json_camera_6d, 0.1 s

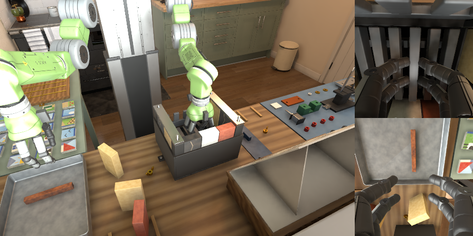R -371 97 578, 1 77 64, -39 -59 71, 51, tips 18 -34 146, 18 33 146, -18 34 147, -18 -33 146. L 81 60 798, 2 77 64, 93 -25 28, 10, tips 18 13 145, 18 -13 145, -18 -13 145, -18 13 146. Base. Camera 631, -1 -77 -64
{"right": {"position": [-0.371, 0.097, 0.578], "rotation": [-0.920, 0.258, -0.294, -0.391, -0.587, 0.709], "gripper": 0.051, "thumb": [0.018, -0.034, 0.146], "index": [0.018, 0.033, 0.146], "middle": [-0.018, 0.034, 0.147], "ring": [-0.018, -0.033, 0.146]}, "left": {"position": [0.081, 0.060, 0.798], "rotation": [-0.378, -0.583, 0.719, 0.926, -0.253, 0.281], "gripper": 0.010, "thumb": [0.018, 0.013, 0.145], "index": [0.018, -0.013, 0.145], "middle": [-0.018, -0.013, 0.145], "ring": [-0.018, 0.013, 0.146]}, "base": [0.000, 0.000, 0.000]}

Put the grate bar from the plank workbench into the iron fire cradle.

{"right": {"position": [-0.371, 0.097, 0.578], "rotation": [-0.920, 0.258, -0.294, -0.391, -0.588, 0.708], "gripper": 0.051, "thumb": [0.018, -0.034, 0.146], "index": [0.018, 0.033, 0.146], "middle": [-0.018, 0.033, 0.147], "ring": [-0.018, -0.034, 0.147]}, "left": {"position": [0.081, 0.061, 0.798], "rotation": [-0.378, -0.584, 0.718, 0.926, -0.254, 0.281], "gripper": 0.011, "thumb": [0.018, 0.013, 0.145], "index": [0.018, -0.014, 0.145], "middle": [-0.018, -0.014, 0.145], "ring": [-0.018, 0.013, 0.145]}, "base": [0.000, 0.000, 0.000]}
